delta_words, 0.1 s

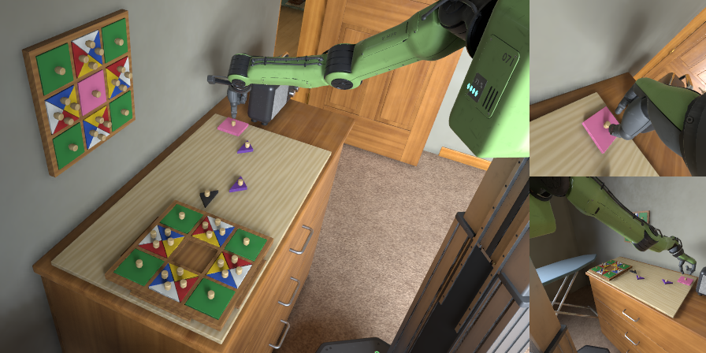R -14 727 1256, 3 100 4, -2 -4 100, 13, tips 15 27 124, 15 66 125, 6 44 74, -10 40 66. Base. Camera 802, 7 61 79, 99 -11 0

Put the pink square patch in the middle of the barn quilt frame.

R right 1 down 5 away 1 tipaway 0 open 1t500500500i499501501m500500500r500500500 B500500500
